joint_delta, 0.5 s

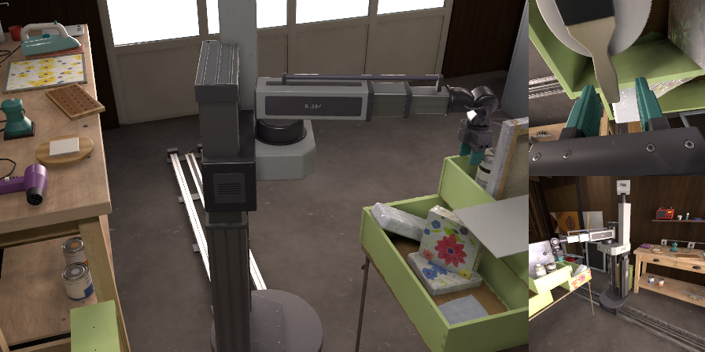R joints 5 86 88 0 -90 -18, 621 -46 340, -1 0 -100, 23 -97 0, 42. Torso joints 753. Base. Camera -21 -1465 1241, 1 83 -56, 100 -3 -1

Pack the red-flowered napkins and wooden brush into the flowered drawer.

R497506506504501506500 B500500500
